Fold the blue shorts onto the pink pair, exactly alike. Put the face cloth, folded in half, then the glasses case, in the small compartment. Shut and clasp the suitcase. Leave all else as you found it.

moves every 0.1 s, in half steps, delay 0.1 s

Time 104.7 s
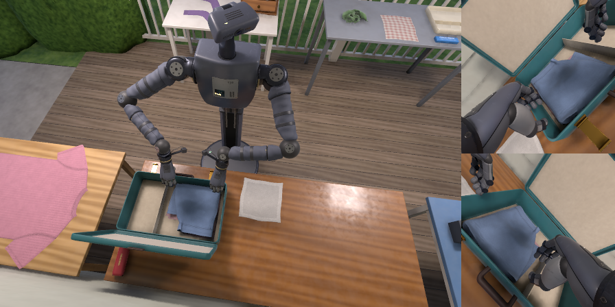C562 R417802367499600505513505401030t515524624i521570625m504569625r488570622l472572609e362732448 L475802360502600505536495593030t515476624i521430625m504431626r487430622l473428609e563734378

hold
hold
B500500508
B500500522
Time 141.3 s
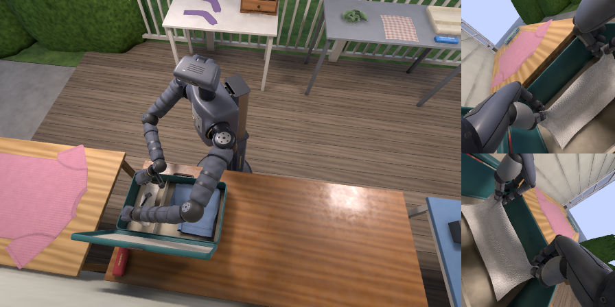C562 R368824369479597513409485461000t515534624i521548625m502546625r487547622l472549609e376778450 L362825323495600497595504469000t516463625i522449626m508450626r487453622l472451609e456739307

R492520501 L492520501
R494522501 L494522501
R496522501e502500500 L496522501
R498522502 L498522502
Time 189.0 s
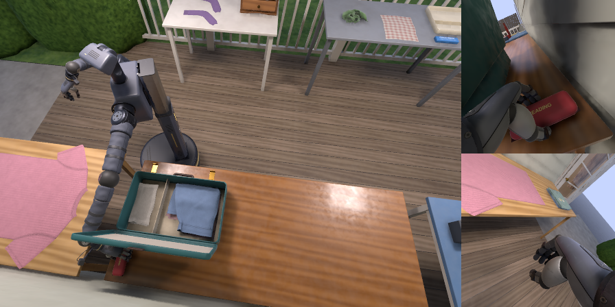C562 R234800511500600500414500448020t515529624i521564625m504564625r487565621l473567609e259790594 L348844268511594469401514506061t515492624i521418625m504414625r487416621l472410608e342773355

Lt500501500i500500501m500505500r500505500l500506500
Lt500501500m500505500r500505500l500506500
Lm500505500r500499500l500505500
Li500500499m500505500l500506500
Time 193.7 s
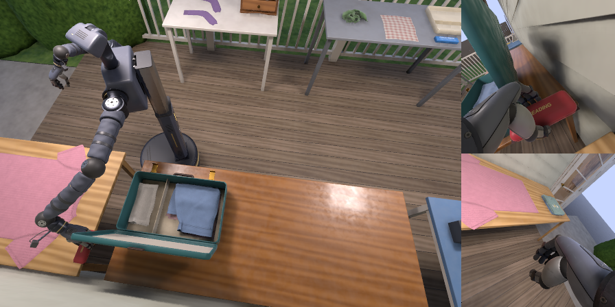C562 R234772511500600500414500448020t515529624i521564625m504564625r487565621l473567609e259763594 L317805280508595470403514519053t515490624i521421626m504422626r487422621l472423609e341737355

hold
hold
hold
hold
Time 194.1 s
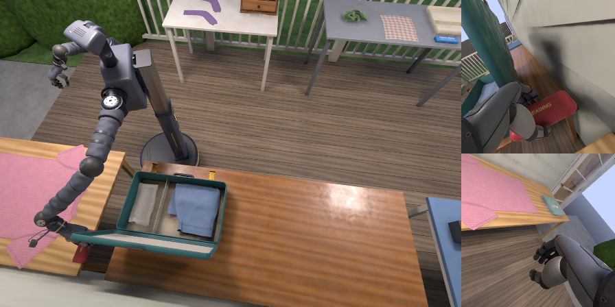C562 R234771511500600500414500448020t515529624i521564625m504564625r487565621l473567609e259762595 L316804281508595470403514519053t515490624i521421626m504422626r487422621l472423609e341736355

R502498500 L504498519
L505498537500502502500
L509496554500504502500
L513496566500506502500
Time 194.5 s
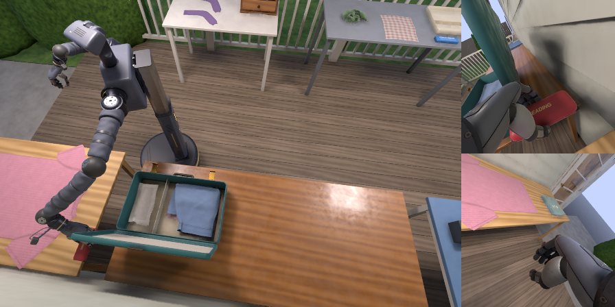C562 R234771511500600500414500448020t515529624i521564625m504564625r487565621l473567609e259762594 L317804284507595469403514520053t515490624i521421626m504422626r487422621l472423609e345735355

L514498577502506502500
L515500579502506502500
L518500577502506502500
L520498573502506502500
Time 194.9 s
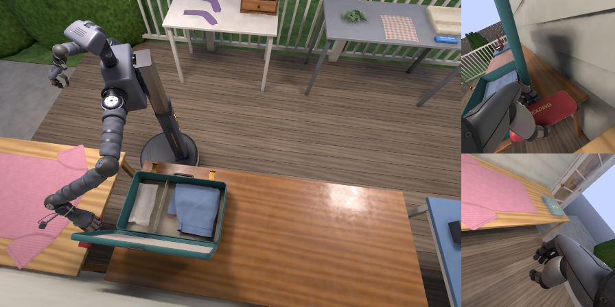C562 R234771511500600500414500448020t515529624i521564625m504564625r487565621l473567609e259762594 L320804300504595469404512524053t515490624i521421626m504422626r487422621l472423609e360736356

L521498569502506502500
L522500564502506502500
L522500560502504502500e546512516
L527500556502504502500
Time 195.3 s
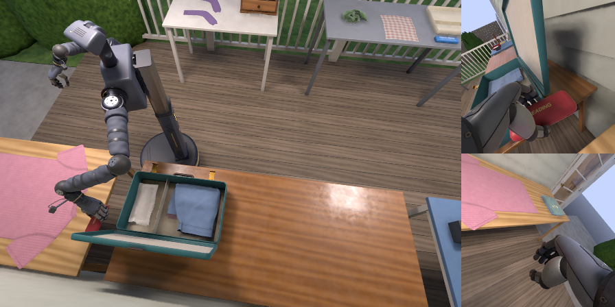C562 R234771511500600500414500448020t515529624i521564625m504564625r487565621l473567609e259762594 L324803315501595469405510529053t515490624i521421626m504422626r487422621l472423609e372737358

L539500552
L556502548502502502500
L567502543
L575500541502500502500
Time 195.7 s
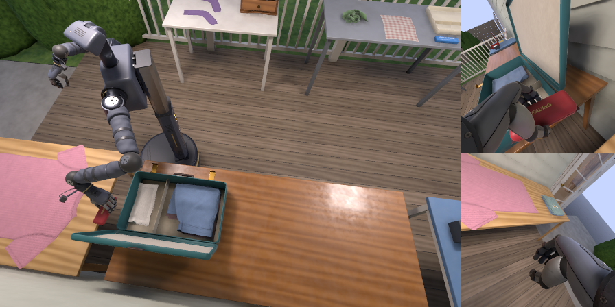C562 R234771511500600500414500448020t515529624i521564625m504564625r487565621l473567609e259762594 L332804326498595470405508531053t515490624i521421626m504422626r487422621l472423609e384739363

L578502535502502502500e578506553
L577504529502502502500e577506559
L575508524e567498558
L572514518500498500500e559492555
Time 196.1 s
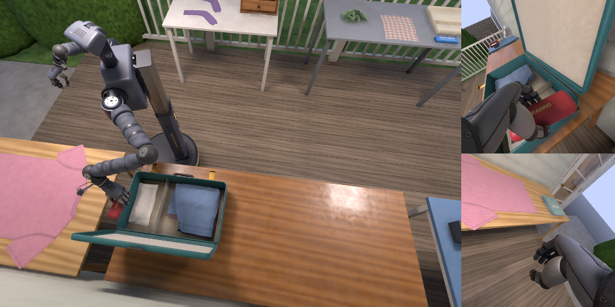C562 R234771511500600500414500448020t515529624i521564625m504564625r487565621l473567609e259762594 L349804334496596471406506532053t515490624i521421626m504422626r487422621l472423609e401740374

L573528514500496500500
L571542512
L557550508500496500500
L538554505
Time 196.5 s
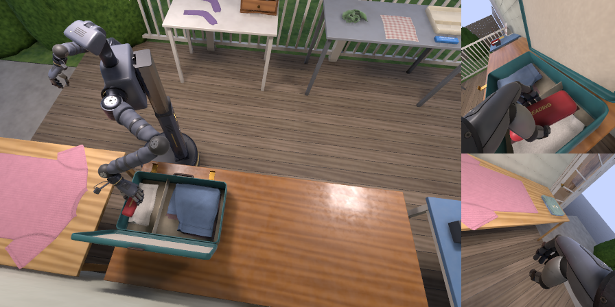C562 R234771511500600500414500448020t515529624i521564625m504564625r487565621l473567609e259762594 L365810337496596471405506531053t515490624i521421626m504422626r487422621l472423609e412738385

L520560503500498500500
L508564499500498500500e486524486
L504564499
L502562500500498500500
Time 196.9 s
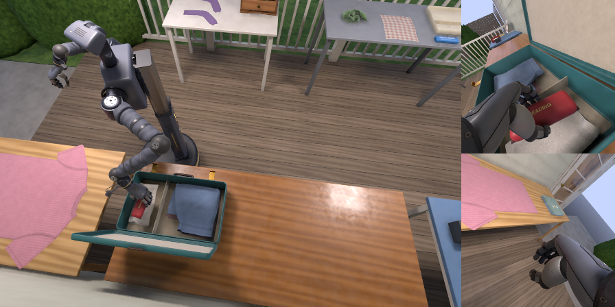C562 R234771511500600500414500448020t515529624i521564625m504564625r487565621l473567609e259762594 L370823338497596471404506529053t515490624i521421626m504422626r487422621l472423609e411741385

L502552502500498500500
L502540502
L500522500
L500506500
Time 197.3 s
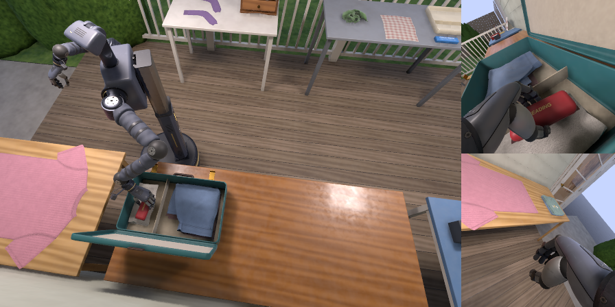C562 R234771511500600500414500448020t515529624i521564625m504564625r487565621l473567609e259762594 L371835338497596471404506528053t515490624i521421626m504422626r487422621l472423609e407745381

hold
hold
hold
L500502502i499512498m501508498r500501501l499502500
L500504502
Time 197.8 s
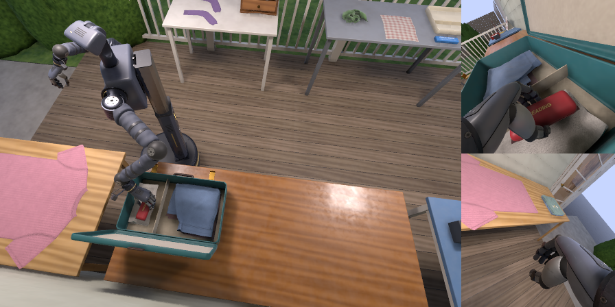C562 R234771511500600500414500448020t515529624i521564625m504564625r487565621l473567609e259762594 L371836338497596471404506528053t515490624i521421626m504422626r487422621l472423609e407745381

L498504500e501512504
L498506500r501502500l501503500e505518509
L500508502e507518511
L500508502e505520511
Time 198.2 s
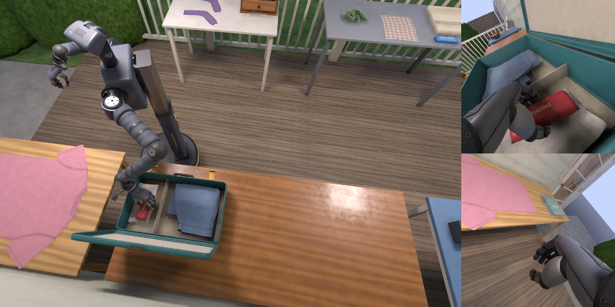C562 R234771511500600500414500448020t515529624i521564625m504564625r487565621l473567609e259762594 L370837338497596471404506528053t515490624i520422625m504423625r487422622l471423609e407747382

L500508502e505520511
L500508502e503522510
L500506502e505516511
L500504502e505516511
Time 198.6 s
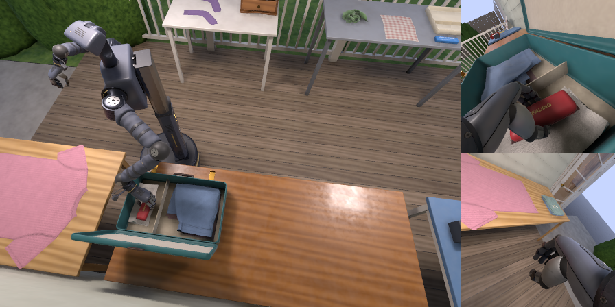C562 R234771511500600500414500448020t515529624i521564625m504564625r487565621l473567609e259762594 L370839338497596471404506528053t515490624i520422625m504423625r488423622l472424609e408752384

hold
hold
hold
hold
Lt500488499i500506499m500504499r500501500l500501500
